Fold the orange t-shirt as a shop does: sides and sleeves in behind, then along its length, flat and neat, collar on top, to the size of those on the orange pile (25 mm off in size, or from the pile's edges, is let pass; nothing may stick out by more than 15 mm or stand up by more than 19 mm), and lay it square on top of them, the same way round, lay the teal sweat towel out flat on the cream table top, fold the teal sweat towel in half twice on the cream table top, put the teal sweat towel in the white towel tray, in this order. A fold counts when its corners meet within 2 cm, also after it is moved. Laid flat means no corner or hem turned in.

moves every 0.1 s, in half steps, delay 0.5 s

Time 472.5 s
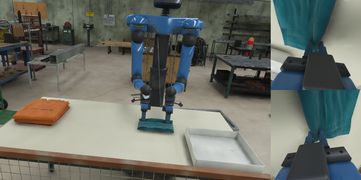C520 R527681577499598479493479403021e512630667 L571681573498598479507521598021e607629657

R500504500502500500496 L500502500502500500496
hold
L500504500500500500505
hold
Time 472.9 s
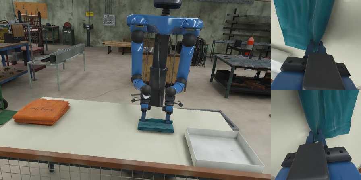C520 R527681577498598479493479403015e512630667 L571681573498598479507521597019e607629657

R500502500500500500496
L500500500
R498494500498500500505 L500492500500500500500
R498482498496500500500 L500482498498500500500
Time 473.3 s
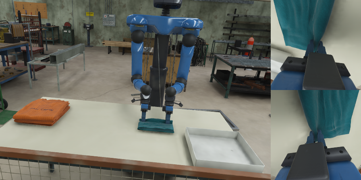C520 R527681577499598479493479402014e512630667 L571681573498598479507521597018e607629657

R500470496494500502500 L500470496494500500500
R500460494492500502500 L500460494490500500500
R500454492488500500500 L500454492488500500500
R500448490486500501500 L500450490488500500500
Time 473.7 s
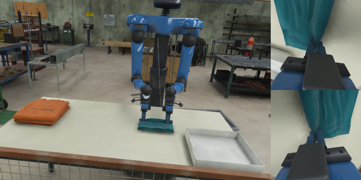C520 R527681577499598479493478403013e512630667 L571680573498598479507521597018e607629657

R499444486484500501500 L499444486486500501500
R497440482484500501500 L499440482482500501500
R497438482482500503500 L499438482482500501500
R499436482482500503500 L499436482482500503505
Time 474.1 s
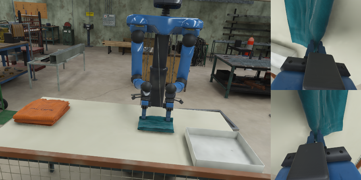C520 R527674575498596474493474404013e512630668 L571674572498596473507527596018e607629658

R499436484482500503500 L497436484482500503500
R497438486482500501505 L499438486482500501500
R498440488482500501500 L500438488484500501500
R500442490484500501500 L498442490486500501500
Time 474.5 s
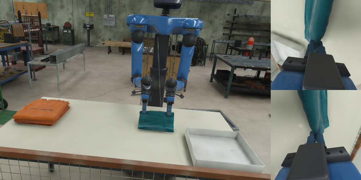C520 R526659572497592461493461408013e512630669 L571660568497592461507539592017e607629659

R500448492488500500500 L500448492488500500500
R500458496490500502500 L500458496490500500500
R500470498492500502500 L500470498492500500500
R500480500 L502480500494500500500
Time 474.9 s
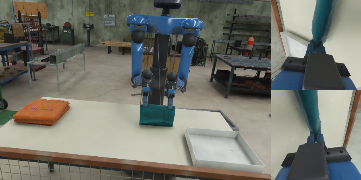C520 R526646569496586449494449414013e512630669 L570646565496586449507551586017e607629659

R500490500498502500500
L500498500
R500500500498500500500
hold
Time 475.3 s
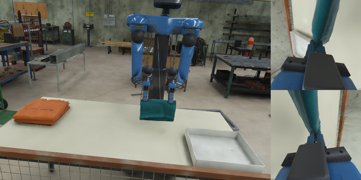C520 R526637568496582443495443418012e512630668 L570637564495582443507557582017e606629658

hold
hold
hold
hold
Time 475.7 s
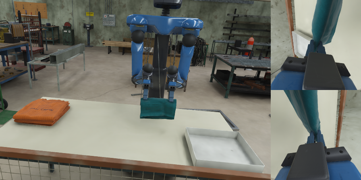C520 R526635567495581442494441419012e513630668 L570635564495581442506559581017e606629658

hold
hold
hold
hold
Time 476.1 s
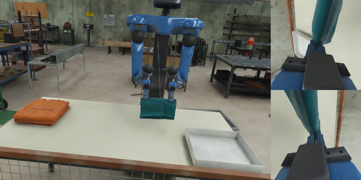C520 R526635567495581441494441420012e513630668 L570635564495581442507559581017e606629658

hold
hold
hold
hold
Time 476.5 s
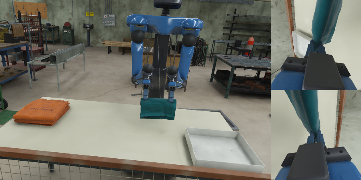C520 R526635567495581441494441419012e513630668 L570635564495581442507559581017e606629658

hold
hold
hold
hold
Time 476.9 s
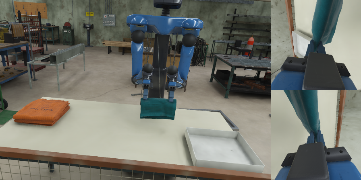C520 R526635567495581441494441419012e513630668 L570635564495581442507559581017e606629658

B500504500
B500513500
R502500500500500500500 B500525500
B500536501
B500545501
B500551501
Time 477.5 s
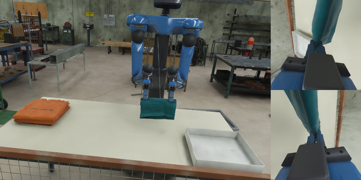C520 R526635567495581441494441419012e513630668 L570635564495581442507559581017e606629658

B499554501
B499554501
R496498502 B500551501
B500547501
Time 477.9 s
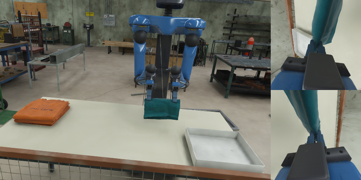C520 R535635567496581441494441419012e522630667 L579635563496581442507559581017e615629657

B500539501
B500530501
B500519501
B500508500
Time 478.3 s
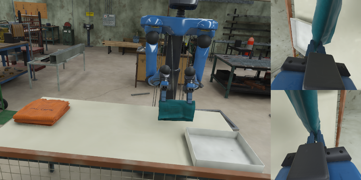C520 R563635565496581441495441419012e551630665 L607635561495581442506559581017e645629655

hold
hold
hold
hold
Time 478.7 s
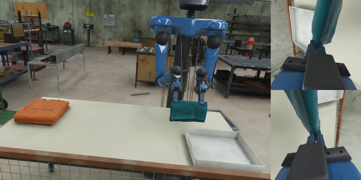C520 R580635563496581441495441419012e566630664 L624635560495581442506559581017e659629655

hold
hold
hold
hold
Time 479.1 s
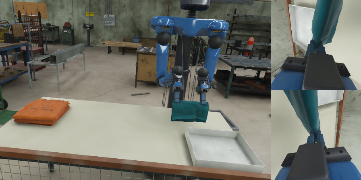C520 R580635563496581441495441419012e566630664 L624635560496581442506559581017e659629654

hold
hold
hold
hold
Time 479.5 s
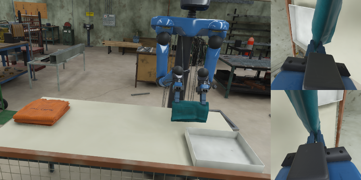C520 R580635563496581441495441419012e566630664 L625635560496581442506559581017e659629654

hold
hold
R508486496496502500500 L508486496496500500500
R518472489492502500500 L520472489492500500500
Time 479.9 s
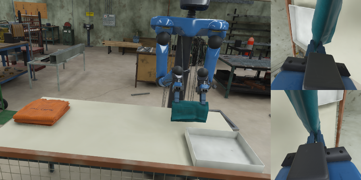C520 R580635563496581441495441419012e566630664 L624635560496581442506559581017e659629654

R529474481 L532474483
R537482475496500500500 L537482477496500500500
R543486469 L545486469496500500500
R549488463498500500500 L549488463
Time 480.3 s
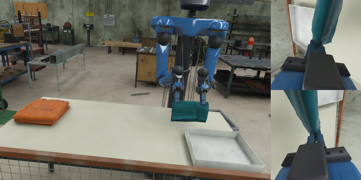C520 R580635563496581441494441420012e566630663 L624635560496581441506559581017e659629654

R551492459496500500500 L553490456496500500500
R551492453 L553494452
R551494449496500500500 L550496447496498500500
R548496443 L548496441
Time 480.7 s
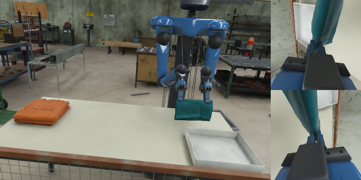C520 R586630560495578438494438422012e568629659 L630630557495579438506562578017e660629653

R546498435496500500500 L546496435496500498500
R540498427494500500500 L542498429494500498500
R532500423494500500500 L534500425494500500500
R524500421494500500500 L524498423494500500500
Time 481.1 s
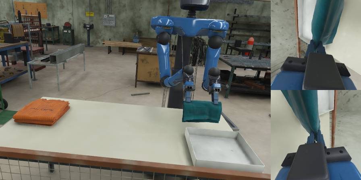C520 R597628550495577437494437423012e574625650 L641629547495577437506563577017e662628648

R516498420494500500500 L518498421494500500500
R510500420492500500500 L512500420492500500500
R506500420492500500500 L508500420492500500500
R502502422494500500500 L504500422492500500500
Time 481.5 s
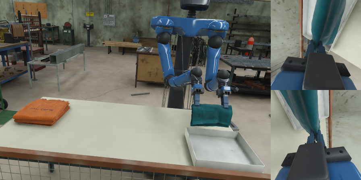C520 R608628534495575434494434425012e582618636 L652628530495575434506566575017e664624636

R500502424494500500500 L500500426492500500500
R496502428492500500500 L498502430494500500500
R494500432492500500500 L496500434494500500500
R492500436494500500500 L494498438492500500500
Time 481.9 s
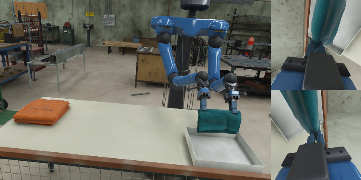C520 R612628516494572431494431428012e585609625 L656629513495572431506569572017e665617624

R492498442494500500500 L494498444
R492498448494500500500 L494498448494500500500
R493500454494500500500 L495498456492500500500
R493500462494500500500 L495500464
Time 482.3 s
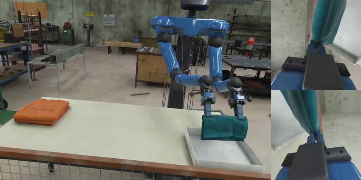C520 R612629500494569428495428431012e587598615 L656629496495569428506572569017e665610614

R495498478 L495498480496500500500
hold
L498500502
hold
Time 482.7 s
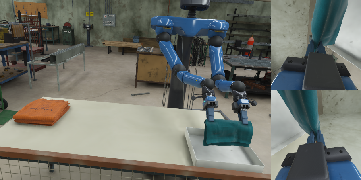C520 R611629487494566425495425434012e588585605 L656629484495566425505575566017e664602606

hold
hold
hold
R500500500 L502498500
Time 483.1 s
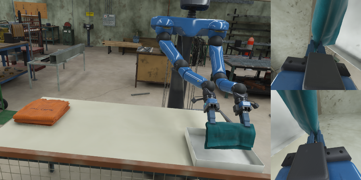C520 R611629483494565424495424436012e588579603 L655629480495564424505577564017e664600604

L502498500
hold
hold
hold
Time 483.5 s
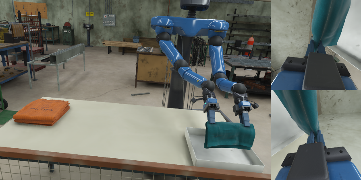C520 R611629483494565424495424436012e588579603 L655629480494564424505577564017e664600604

hold
R500502500 L502502502
R500510500e500512500 L502510502e500510500
R500526502e500532502 L500526500e500528500
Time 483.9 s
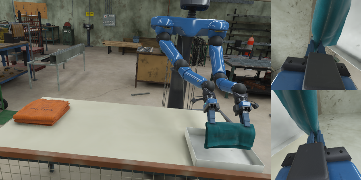C520 R611629483494565424495424436012e588579602 L655629480494564424505577564017e664600604

R498542502e500542500 L500540500e500540500
R498550498e500536498 L500548500e500542500
R500548498e502534496 L500550500e500542500
R500542500e500540500 L500544500e500542500
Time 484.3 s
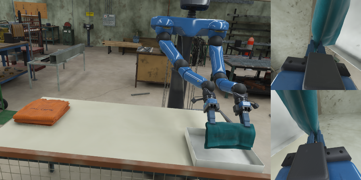C520 R611629483494564424495424436012e588579602 L655630480494564424505577564017e664601604

R500532502e500548502 L502532502e500540500
R500520502e498544504 L502518502e500534498
hold
hold
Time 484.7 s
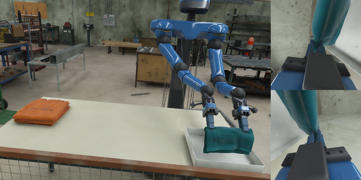C520 R611639483494565424495424436012e588588602 L655639480494564424505577564017e664610604

hold
L500500502
hold
hold
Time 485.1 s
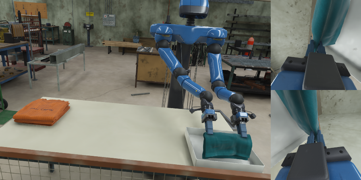C520 R611646483494565424495424436012e588596602 L655646480494564424505577564017e664617604

hold
hold
hold
hold
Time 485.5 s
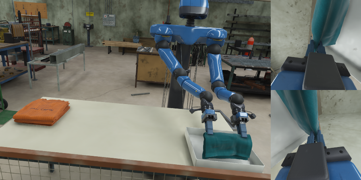C520 R611646483494565424495424436012e588595602 L655646480494564424505577564017e664616604

hold
hold
hold
hold
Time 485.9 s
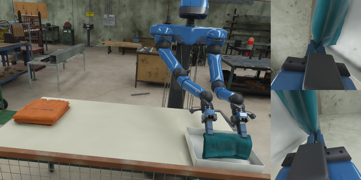C520 R611646483494565424495424436012e588595602 L655646480494564424505577564017e664616604

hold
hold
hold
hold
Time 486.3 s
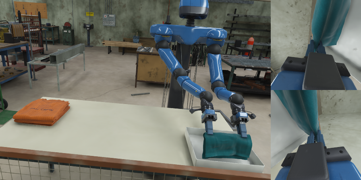C520 R611646483494565424495424436012e588595602 L655646480494564424505577564017e664616604

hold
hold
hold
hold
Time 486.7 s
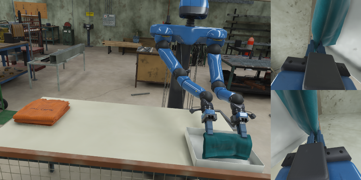C520 R611646483494565424495424436012e588595602 L655646480494564424505577564017e664616604

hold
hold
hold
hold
